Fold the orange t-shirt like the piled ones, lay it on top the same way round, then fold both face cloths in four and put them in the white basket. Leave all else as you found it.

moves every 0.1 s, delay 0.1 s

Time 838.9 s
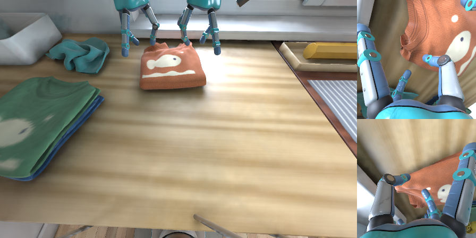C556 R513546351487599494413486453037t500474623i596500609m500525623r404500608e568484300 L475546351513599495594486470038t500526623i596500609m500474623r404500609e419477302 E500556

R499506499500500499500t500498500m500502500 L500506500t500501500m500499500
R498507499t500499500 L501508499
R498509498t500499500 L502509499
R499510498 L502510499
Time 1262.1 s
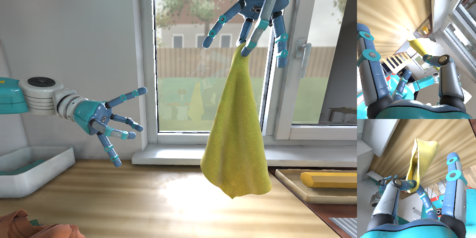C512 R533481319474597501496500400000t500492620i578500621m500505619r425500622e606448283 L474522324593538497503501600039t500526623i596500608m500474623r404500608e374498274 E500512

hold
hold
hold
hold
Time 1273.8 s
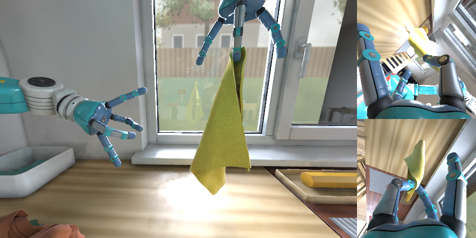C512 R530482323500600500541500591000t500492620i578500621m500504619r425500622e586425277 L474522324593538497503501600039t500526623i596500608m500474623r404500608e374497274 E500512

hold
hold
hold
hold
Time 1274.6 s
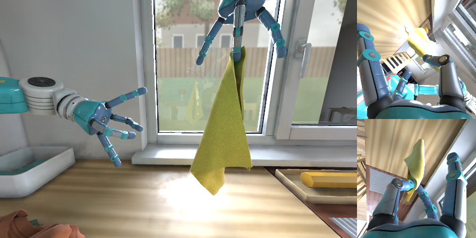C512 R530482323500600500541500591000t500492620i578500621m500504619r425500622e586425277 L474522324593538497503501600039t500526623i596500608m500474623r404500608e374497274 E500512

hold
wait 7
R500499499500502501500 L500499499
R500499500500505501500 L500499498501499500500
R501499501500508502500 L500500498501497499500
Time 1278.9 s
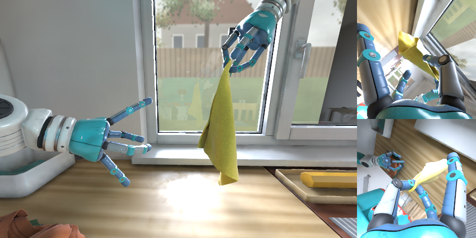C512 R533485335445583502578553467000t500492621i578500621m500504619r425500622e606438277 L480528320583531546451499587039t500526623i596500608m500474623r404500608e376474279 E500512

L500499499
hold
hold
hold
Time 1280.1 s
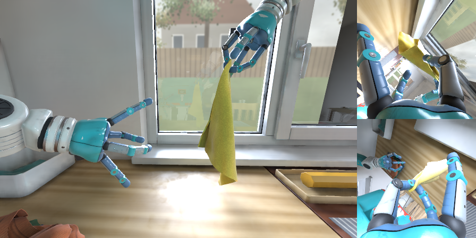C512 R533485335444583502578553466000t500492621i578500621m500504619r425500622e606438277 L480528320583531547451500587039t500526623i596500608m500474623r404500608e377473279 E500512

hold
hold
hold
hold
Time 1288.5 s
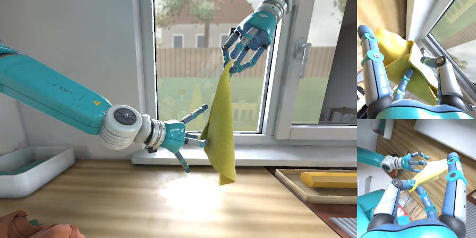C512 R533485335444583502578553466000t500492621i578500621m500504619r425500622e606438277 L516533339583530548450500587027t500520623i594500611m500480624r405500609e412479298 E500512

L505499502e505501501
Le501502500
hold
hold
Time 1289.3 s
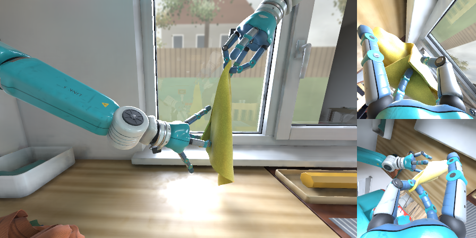C512 R533485335444583502578553466000t500492621i578500621m500504619r425500622e606438277 L519534340583531547450501587027t500520623i594500611m500480624r405500609e415480298 E500512

Lt500498500i502500498m500503500r499500499
Lt500497499m500506498
Lt500499500m500502500
Lt500498499m500504498
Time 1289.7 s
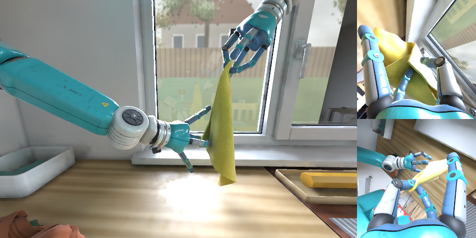C512 R533485335444583502578553466000t500492621i578500621m500504619r425500622e606438277 L519534340583531547450501587023t500519623i593500611m500482623r405500610e415480298 E500512

Lt500492496i501500499m500512494r501500500
Lt500497500i503500497m500501500r499500499
Lt500496498i502500498m500507497r499500499
Lt500504502i503500497m500494503
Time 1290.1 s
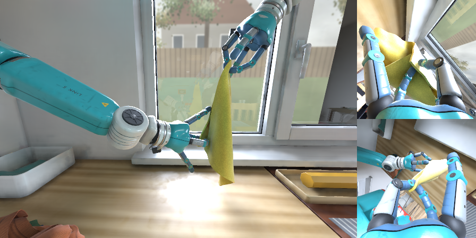C512 R533485335444583502578553466000t500492621i578500621m500504619r425500622e606438277 L519534340583531547450501587010t500513621i593500612m500490620r407500611e415480298 E500512

Lt500500501m500501500r497500497
Lt500504502i504500496m500495503
Lt500499500m500501500
Lt500492496i502500498m500512494r499500499
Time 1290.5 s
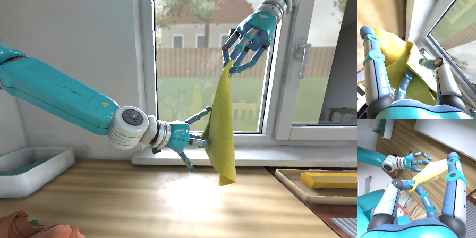C512 R533485335444583502578553466000t500492621i578500621m500504619r425500622e606438277 L519534340583531547450501587014t500515622i592500612m500488622r407500611e415480298 E500512

Lt500497501i504500496m500500501r497500497
Lt500496498i503500497m500506497r497500498
Lt500491495i501500499m500513492r500500499
Lt500484490i498500502m500523484r503500502
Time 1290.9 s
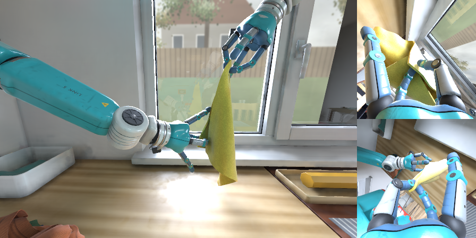C512 R533485335444583502578553466000t500492621i578500621m500504619r425500622e606438277 L519534340583531547450501587006t500511622i592500612m500492621r407500612e415480298 E500512

Li496500503m500520486r505500504
Li496500503r505500504
Lr506500504
Li497500502r506500504
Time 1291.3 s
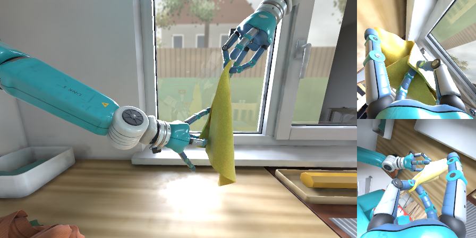C512 R533485335444583502578553466000t500492621i578500621m500504619r425500622e606438277 L519534340583531547450501587002t500509620i588500616m500494619r411500614e415480298 E500512

Lr506500504
Lr506500503
Li498500501
Lm500520485r503500502
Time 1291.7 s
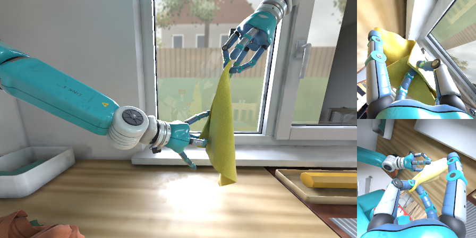C512 R533485335444583502578553466000t500492621i578500621m500504619r425500622e606438277 L519534340583531547450501587002t500509620i585500618m500494619r418500619e415480298 E500512

Li498500501r504500502
Li497500502
Lr501500500
Lr501500500
Li500500499r501500500
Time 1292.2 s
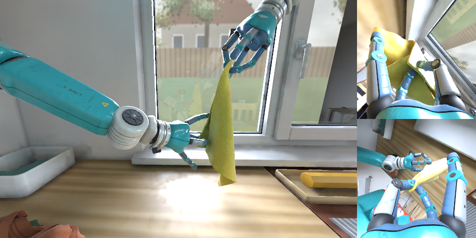C512 R533485335444583502578553466000t500492621i578500621m500504619r425500622e606438277 L519534340583531547450501587002t500509620i581500620m500494619r423500621e415480298 E500512

Li501500499
Li500500499
Li497500502
Li496500502
Li496500502
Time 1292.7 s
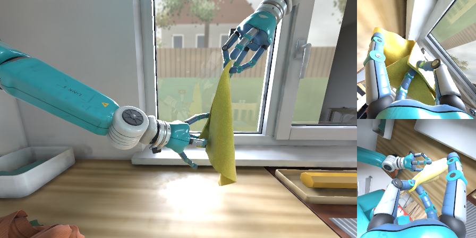C512 R533485335444583502578553466000t500492621i578500621m500504619r425500622e606438277 L519534340583531547450501587002t500509620i580500620m500494619r425500622e415480298 E500512

Li498500501
Li498500500
hold
Li499500500
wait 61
R500498499501498499500 L498497499500500501500
R500498499503496499500 L495496499500501502500
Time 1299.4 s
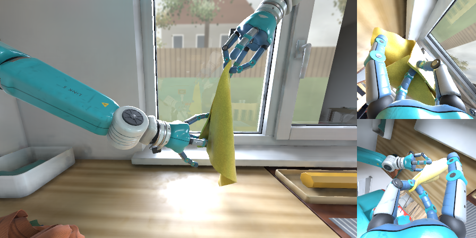C512 R533485335444583502578553466000t500492621i578500621m500504619r425500622e606438277 L519534340583531547450501587002t500509620i575500622m500494620r425500622e415480298 E500512

R500498499504495499500 L492494498499502503500
R501499498505493498500 L490493497499503503500
R501499498506491497500 L489491498498504504500
R500499498506490497500 L488491498498504504500
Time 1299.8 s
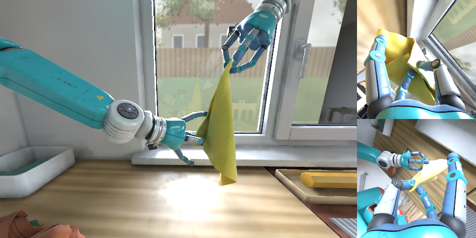C512 R533485335446584502581553475000t500492621i578500621m500504619r425500622e606438277 L515532340583534545452500588002t500509620i575500622m500494620r425500622e412476298 E500512

R501499498506489497500 L487490497498504504500
R501498498506489497500 L487490496498504505500
R501498498507489497500 L487490497498504505500
R501499497507489497500 L488490497498504505500
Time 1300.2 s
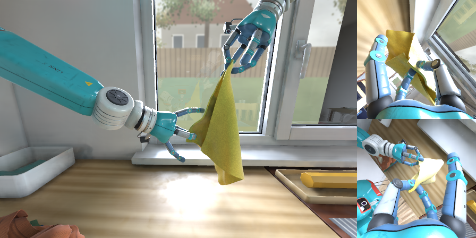C512 R533485335450587501586550493000t500492621i578500621m500504619r425500622e605438277 L510529339583541539458500591002t500509620i575500622m500494620r425500622e408470296 E500512

R501499497507489497500 L488490497498504505500
R501499498506489498500 L489490497498504505500
R502500498506488497500 L489490497497504506500
R502501497505488497500 L489490497497503507500
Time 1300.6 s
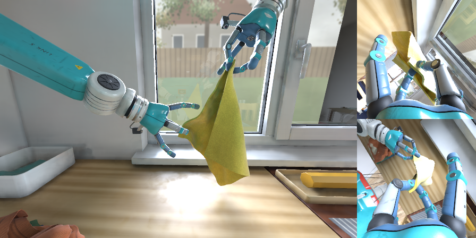C512 R534485334453588502588546513000t500492621i578500621m500504619r425500622e605439278 L505525338581548532463499593002t500509620i575500622m500494620r425500622e405463294 E500512

R502501497505488497500 L489489497498502508500
R502502497505488497500e498499500 L489489496498503507500
R501502497505489497500 L490490496497503507500
R501502497505489497500 L490490496497503507500
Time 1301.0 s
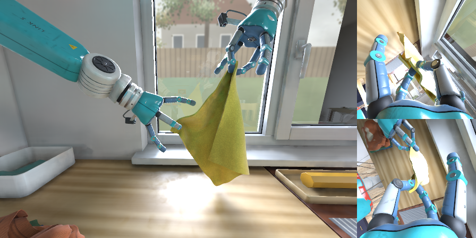C512 R535487334457590501586540532000t500492621i578500621m500504619r425500622e605439278 L500522336577558527468499595002t500509620i575500622m500494620r425500622e405453292 E500512

R502503498506488498500 L492489497498503507500
R503504498506488498500 L492490497498503508500
R502504498505489497500 L492491497497503508500
R501504497505488497500 L492491497497502508500
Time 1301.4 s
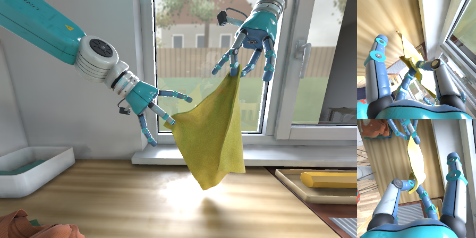C512 R536489333461592502580533550000t500492621i578500621m500504620r425500622e605440278 L496518335571567521472499596001t500509620i575500622m500494620r425500622e406445289 E500512

R501505497504488498500 L492491498498502508500
R502506498504488498500 L494491498498502508500
R502507498504488497500 L494491498498502508500
R501508498504488497500 L494491498498502508500
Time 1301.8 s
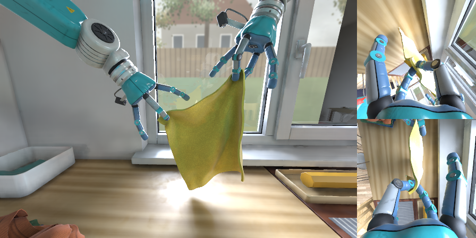C512 R537491332464593501571526565000t500492621i578500621m500504619r425500622e605441279 L492515334563576517475500597001t500509620i575500622m500494620r425500622e409439287 E500512

R501509498505488498500 L494492498498502508500
R502510498505488498500e500502501 L495492498498502508500
R502510498504488497500 L497491498498502508500
R501509497504488497500 L497491498498502508500
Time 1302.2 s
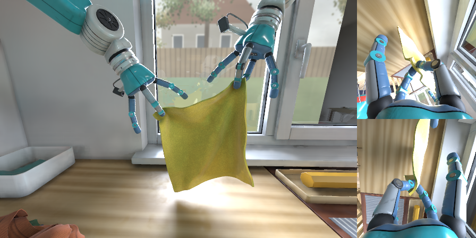C512 R537496332468595501559519579000t500492621i578500621m500504619r425500622e605443280 L490512334554583513478500597001t500509620i575500622m500494620r425500622e413434285 E500512

R501510498504488498500 L498492499497503509500
R502510498504487498500 L499492499496503510500
R501511498503487498500 L500492499496502510500
R501511498503488498500 L500493499496502509500
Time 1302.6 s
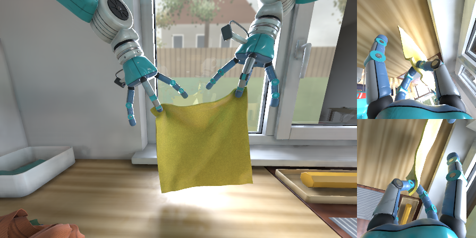C512 R538501332472596501544512589000t500492621i578500621m500504619r425500622e605445281 L489509333543590507481501598001t500509620i575500622m500494620r425500622e419430284 E500512

R501510498503489498500 L500494499496502508500
R501509498503491498500 L500494499497501507500
R500507498502493499500 L500495499498501506500
R500505499501495499500 L500496499498501504500
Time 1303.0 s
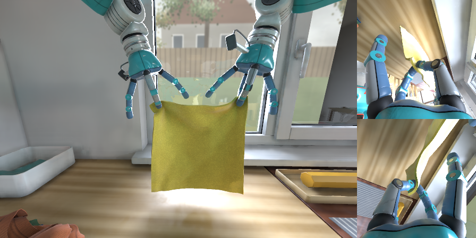C512 R538506331475597501529507596000t500492621i578500621m500504619r425500622e605447282 L488507333531595501483504599001t500508620i575500622m500494620r425500622e425429284 E500512

R500502499501497500500
L500498499500500501500
hold
hold
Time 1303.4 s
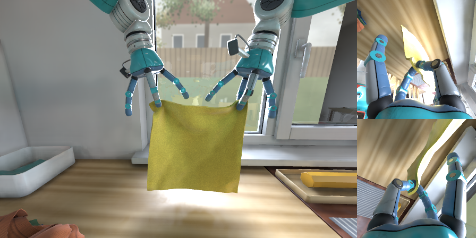C512 R539508331475597501524505597000t500492621i578500621m500504619r425500622e606448283 L488507333527596499484506599001t500508620i575500622m500494620r425500622e428429284 E500512

hold
hold
hold
E500502
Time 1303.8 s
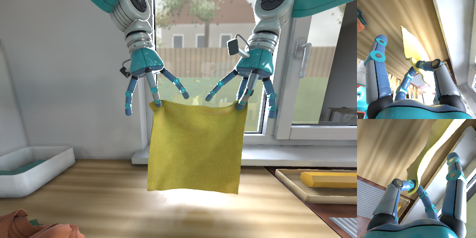C512 R539508331475597501524505597000t500492621i578500621m500504619r425500622e606448283 L488507333527596499484505599001t500508620i575500622m500494620r425500622e428429284 E500512

E500516
E500541
E500563
E500569
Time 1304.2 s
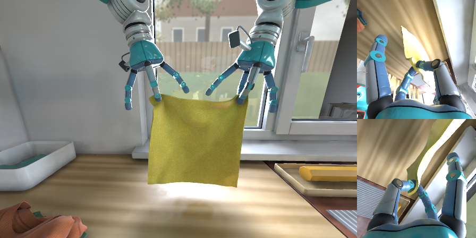C515 R539507331475597501524505597000t500492621i578500621m500504619r425500622e606447283 L488505333527596499484505599001t500508620i575500622m500494620r425500622e428428284 E500515

E500552
hold
hold
hold
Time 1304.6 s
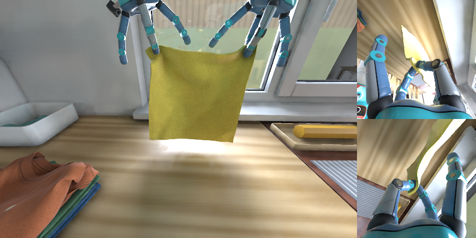C529 R539501332475597501524505597000t500492621i578500621m500504619r425500622e606441283 L488500334527596499484505599001t500508620i575500622m500494620r425500622e428422285 E500529

hold
hold
hold
hold
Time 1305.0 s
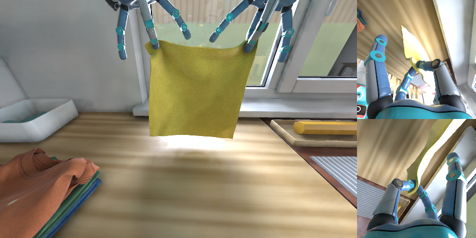C530 R539501332475597501524505597000t500492621i578500621m500504619r425500622e606441283 L488500334527596499484505599001t500508620i575500622m500494620r425500622e428422285 E500530

R500501502 L499502501
R499505504 L498506504
R498508506500500499500 L497509507500500501500
R498511506 L496512507500500502500
R497514503499499499500e493506506 L496515503499500502500
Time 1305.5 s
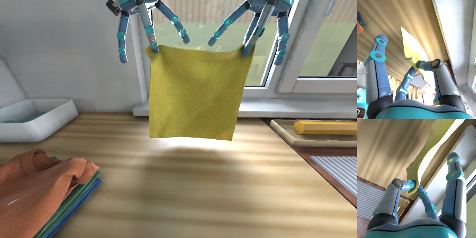C530 R538503334476597501524505597000t500492621i578500621m500504619r425500622e604443285 L487502336527596499484505599001t500508620i575500622m500494620r425500622e428424286 E500530

R496516499498499499500e493504505 L496516499498500502500
R495516494498500499500 L495517493497500502500
R495517489497500498500 L495517488497500502500
R496517485496500498500 L496517485496500502500
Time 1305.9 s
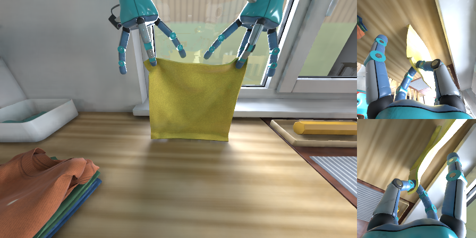C530 R537510334477597498524507597000t500492621i578500621m500504619r425500622e602445287 L485510336524597496484508598001t500508620i575500622m500494620r425500622e429428288 E500530

R497516484496500499500 L497516484496500502500
R498515484497500499500 L498515484497500502500
R499514484497500499500 L499514484497500502500
R499514483496500499500 L499513483497500501500
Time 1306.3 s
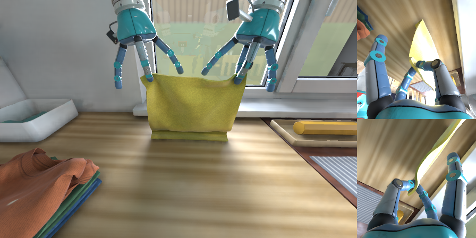C530 R535518328479598493524512596000t500492621i578500621m500504619r425500622e601448288 L484518329521597491483512598001t500508620i575500622m500494620r425500622e429429289 E500530

R498513482496500499500 L498513483497500501500
R498512482497499499500 L498513483497500501500
R499512482497499499500 L499513482496501501500
R500513482497500499500 L500513481496501501500
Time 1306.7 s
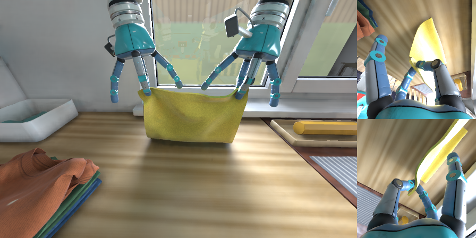C530 R534525320481597488524517596000t500492621i578500621m500504619r425500622e602450289 L483524322519597487483517597001t500508620i575500622m500494620r425500622e429430290 E500530

R500513482497500499500e499502501 L500513481497500501500m500521485
R500513482497500499500 L500513482498500501500
R499512482497500500500 L500512482498500501500
R500513482498500500500 L499513483498500501500t500486491
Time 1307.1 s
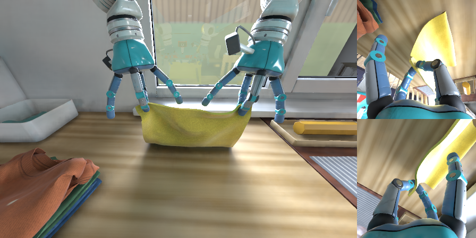C530 R534531313482597483524521595000t500492621i578500621m500504619r425500622e602451289 L483530315517597482483521596001t500508620i575500622m500494620r425500622e430432291 E500530

R500513482498500499500 L499513482498500501500
R499513482498500499500 L499513482498500500500
R499513482498500500500 L500513483498500500500
R500513482498500500500 L500513482498500501500
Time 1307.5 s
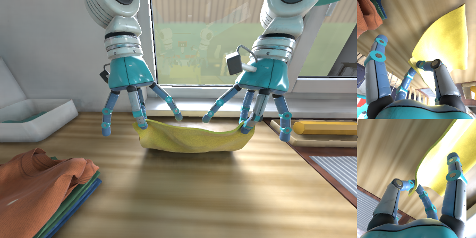C530 R534537305483597480524524594000t500492621i578500621m500504619r425500622e602454289 L483537307516596479483524596001t500508620i575500622m500494620r425500622e432433291 E500530

R500512482498500500500 L500513482498500501500
R499512482498499500500 L499512482498500500500
R499512481498499499500 L499512481498501500500
R500511481498500499500 L500511482
